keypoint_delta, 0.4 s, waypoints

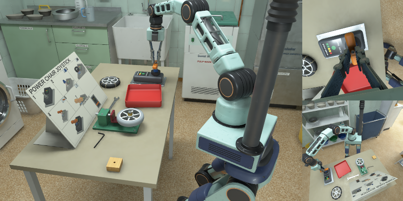R 17 566 1393, -2 100 -1, 99 2 -15, 16. Base. Camera 712, -1 52 85, 100 2 0

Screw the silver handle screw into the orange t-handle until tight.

R500500500516500498484500502 B500500500
